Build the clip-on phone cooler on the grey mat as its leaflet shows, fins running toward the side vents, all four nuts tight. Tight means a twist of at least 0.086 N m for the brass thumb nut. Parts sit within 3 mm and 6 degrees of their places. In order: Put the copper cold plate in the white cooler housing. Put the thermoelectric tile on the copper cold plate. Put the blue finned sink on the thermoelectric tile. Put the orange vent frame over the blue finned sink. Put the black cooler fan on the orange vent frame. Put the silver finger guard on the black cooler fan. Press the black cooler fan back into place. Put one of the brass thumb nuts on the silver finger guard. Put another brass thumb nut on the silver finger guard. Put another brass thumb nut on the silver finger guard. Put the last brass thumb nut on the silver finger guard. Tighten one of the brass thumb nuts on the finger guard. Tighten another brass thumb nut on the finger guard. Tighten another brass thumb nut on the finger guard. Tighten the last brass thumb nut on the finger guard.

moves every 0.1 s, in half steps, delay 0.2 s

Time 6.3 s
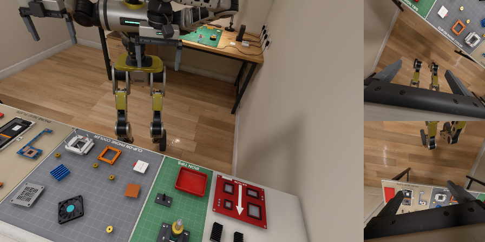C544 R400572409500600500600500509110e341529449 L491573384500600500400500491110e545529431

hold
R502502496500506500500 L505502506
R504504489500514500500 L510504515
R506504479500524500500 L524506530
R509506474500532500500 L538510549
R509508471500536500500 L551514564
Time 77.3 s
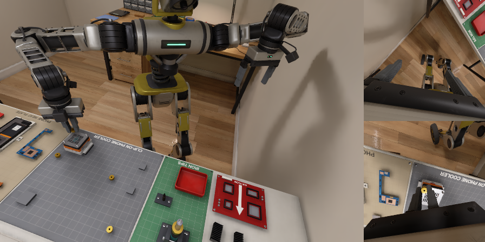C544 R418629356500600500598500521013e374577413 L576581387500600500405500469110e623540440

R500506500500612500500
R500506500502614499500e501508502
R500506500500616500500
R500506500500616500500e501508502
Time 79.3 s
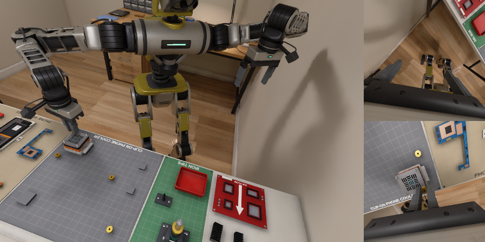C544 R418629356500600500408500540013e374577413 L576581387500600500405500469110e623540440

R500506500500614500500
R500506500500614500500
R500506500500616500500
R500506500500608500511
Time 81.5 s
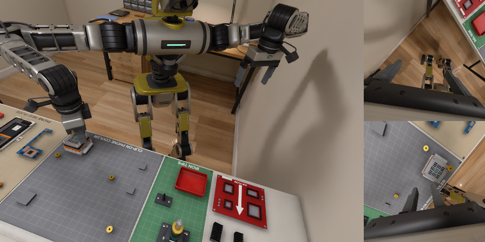C544 R436620341499600500446499584031e379563385 L576581387500600500405500469110e623540440

R575504431499412498500e569464421
R568514438499412498500e567478434
R557530450499410498500e557494447
R535550470499410498500e541508464
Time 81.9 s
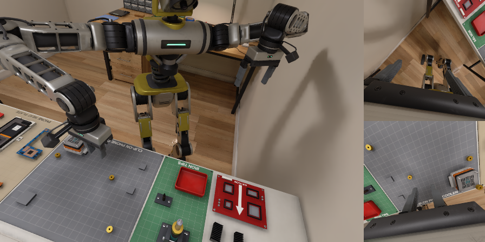C544 R450620328499600501409499541031e393554365 L576581387500600500405500469110e623540440

R512564487499412498500
R500556497499412498500
R497536500499418498500
R499516498500448500500
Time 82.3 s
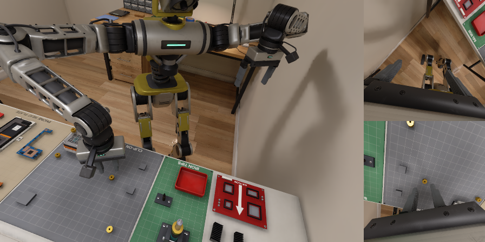C544 R460630319500600500405500469031e402555357 L576581387500600500405500469110e623540440

R500506500500480500500
R500500500
hold
hold
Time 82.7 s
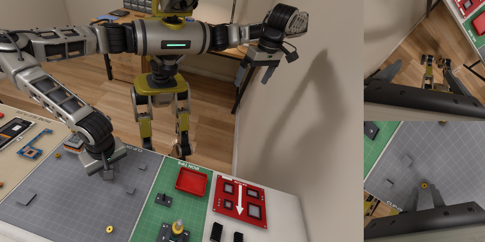C544 R460634319500600500424500435031e403557356 L576581387500600500405500469110e623540440

hold
R500508500
R500516500
R497524500
R497528500
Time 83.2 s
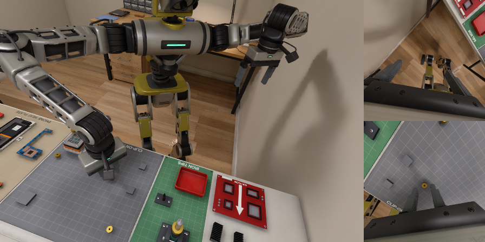C544 R460635319500600500425500434031e403558356 L576581387500600500405500469110e623540440

R500524500
R500518500
R500510500
R500504500
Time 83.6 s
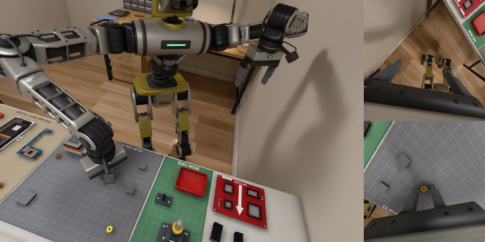C544 R460640319500600500425500434031e403560356 L576581387500600500405500469110e623540440

hold
R500500500500500500476
hold
hold
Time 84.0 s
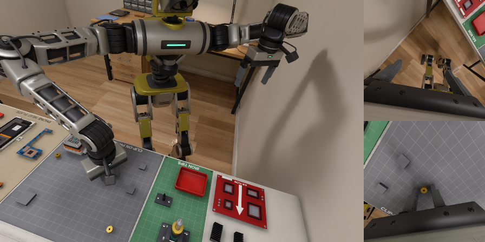C544 R460641319500600500425500434031e403560355 L576581387500600500405500469110e623540440

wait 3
R500490500
R500474500500494500500
R500452500500460500500e491480508
R500434500500424500500e492470509
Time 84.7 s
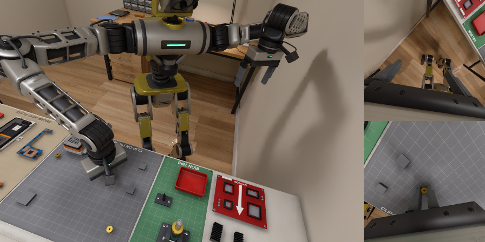C544 R460641319500600500425500434014e403560355 L576581387500600500405500469110e623540440

R498422501500408500500
R494422508501404502500
R475438530500402500500
R455462552500404500500
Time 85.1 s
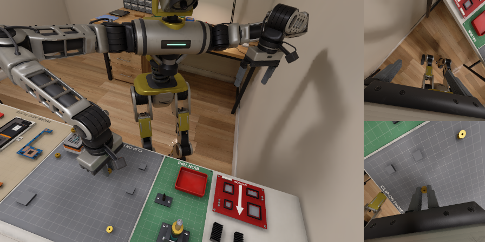C544 R460630319500600500453500411014e401555358 L576581387500600500405500469110e623540440

R439484567500404500500
R434496574501404502500
R434500576501402502500
R434502576501402502500
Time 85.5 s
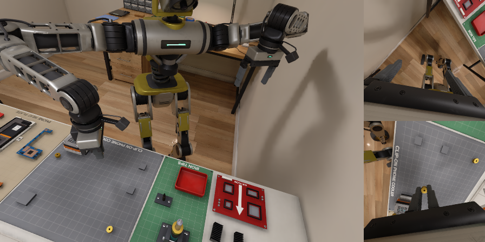C544 R451618329500600499531499405014e391556368 L576581387500600500405500469110e623540440

R434504574501404502500
R440506568501404502500
R455520552501404502500e476540576
R469532535501402502500
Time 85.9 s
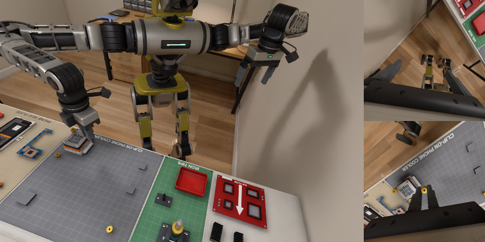C544 R437619345500600499586499449014e378565387 L576581387500600500405500469110e623540440

R485534516501402502500
R495528507501410502500
R498514501500442500500
R500504500
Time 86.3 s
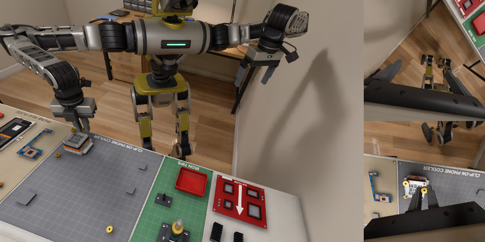C544 R430624353500600500598500518014e375570399 L576581387500600500405500469110e623540440

hold
hold
hold
R500504500
R500510500
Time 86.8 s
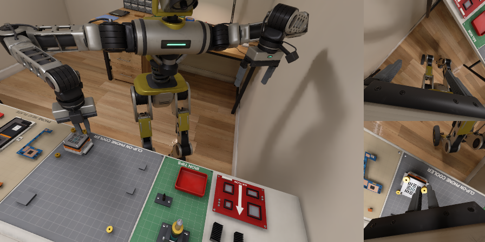C544 R430626353500600500591500542014e375570399 L576581387500600500405500469110e623540440

R502512499
R502512499
R500512500
R498510501
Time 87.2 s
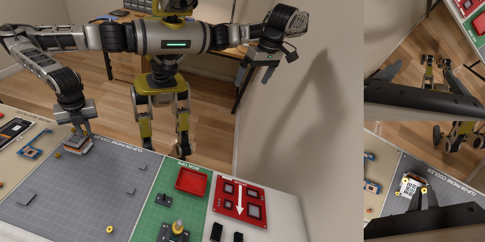C544 R431628353500600500591500542014e375570399 L576581387500600500405500469110e623540440

hold
hold
R500504500500546500500
R500504500500592500500
